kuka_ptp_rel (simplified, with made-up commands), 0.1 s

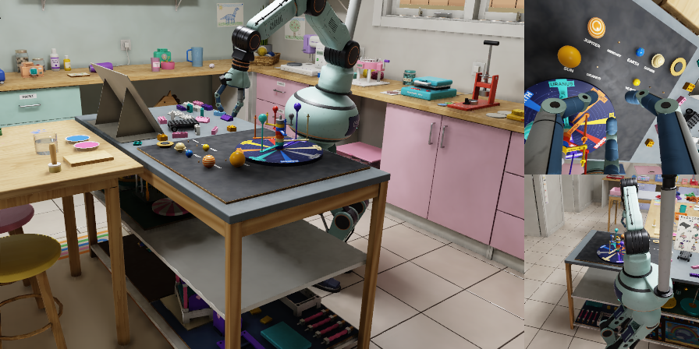R joints 104 52 68 -3 57 113, -223 -632 945, -21 -5 -98, -80 58 14, 46, tips 0 -31 147, 27 15 146, -27 15 147. Torso joints 260. Base. Camera 638 -2156 1331, -41 85 -34, 90 44 2

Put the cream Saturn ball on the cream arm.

PTP_REL {A1 0.72, A2 2.13, A3 -1.61, A4 -2.81, A5 -1.40, A6 -5.81}
